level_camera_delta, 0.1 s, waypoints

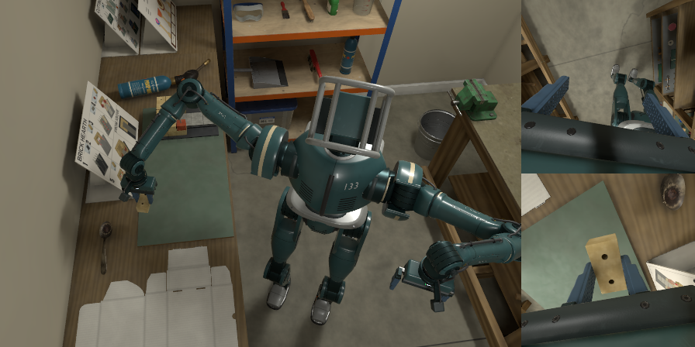R -393 1331 860, -1 100 0, -99 -1 11, 38. L 432 1101 430, 0 100 0, -94 0 33, 110. Base. Camera 1478, 2 80 59, 100 -2 0

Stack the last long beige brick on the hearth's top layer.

R515497613500540498490 L500500501 B500500500
